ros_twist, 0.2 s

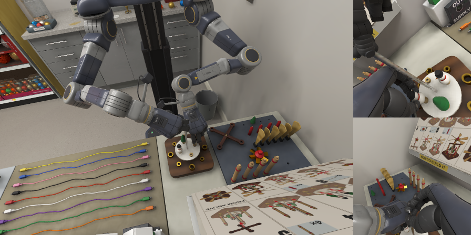R 503 38 233, -41 50 -77, 78 63 0, 1, tips 15 39 124, 24 54 125, 6 55 126, -10 43 56, -22 42 51. L 492 80 95, 5 9 -99, -99 -11 -6, 9, tips 14 -32 124, 24 -58 125, 6 -54 125, -10 -43 56, -22 -42 51. Base. Camera 883 -16 708, -65 5 -76, 19 98 -9

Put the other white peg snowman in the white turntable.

right_twist: {linear: {x: 0.000, y: 0.000, z: 0.000}, angular: {x: 0.00, y: 0.00, z: 0.00}}
right_gripper: {position: 0.000}
right_thumb: {thumb_x: 0.000, thumb_y: 0.000, thumb_z: 0.000}
right_index: {index_x: 0.000, index_y: 0.000, index_z: 0.000}
right_middle: {middle_x: 0.000, middle_y: 0.000, middle_z: 0.000}
right_ring: {ring_x: 0.000, ring_y: 0.000, ring_z: 0.000}
right_little: {little_x: 0.000, little_y: 0.000, little_z: 0.000}
left_twist: {linear: {x: 0.000, y: -0.001, z: -0.004}, angular: {x: -0.03, y: 0.02, z: -0.01}}
left_gripper: {position: 0.000}
left_thumb: {thumb_x: 0.003, thumb_y: -0.007, thumb_z: -0.003}
left_index: {index_x: 0.001, index_y: -0.007, index_z: 0.001}
left_middle: {middle_x: 0.000, middle_y: 0.005, middle_z: 0.000}
left_ring: {ring_x: 0.000, ring_y: 0.000, ring_z: 0.000}
left_little: {little_x: 0.000, little_y: 0.000, little_z: 0.000}
cmd_vel: {linear: {x: 0.000, y: 0.000}, angular: {z: 0.00}}
